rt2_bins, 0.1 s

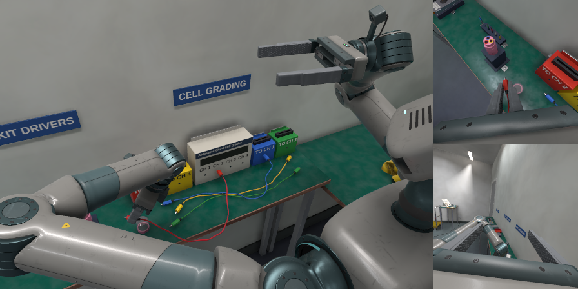R 383 81 580, 33 94 -7, 95 -33 0, 128. L 531 389 108, 26 38 -89, 82 -57 0, 14. Camera -83 455 820, 70 -38 -61, -46 -89 3

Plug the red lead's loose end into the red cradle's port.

0 128 128 128 128 128 128 0 132 123 129 128 128 113 254
